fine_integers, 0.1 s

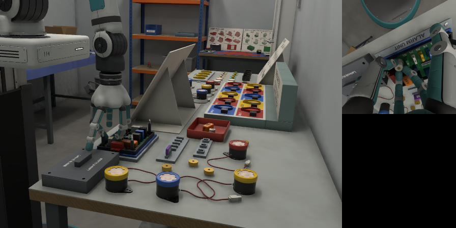R 382 -88 844, 0 0 -100, 98 18 0, 16, tips 0 -16 147, 98 -32 141, 10 12 147, -10 13 146, -98 -32 140. Base. Camera 758 -904 1168, -24 93 -28, 97 26 4
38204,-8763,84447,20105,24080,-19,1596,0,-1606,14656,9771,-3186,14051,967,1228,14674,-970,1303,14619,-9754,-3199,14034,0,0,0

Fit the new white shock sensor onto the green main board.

38245,-8721,84331,20103,24079,-35,101,0,-1210,14461,9774,-3213,14096,679,877,14409,-785,1041,14467,-9760,-3211,14026,0,2,0
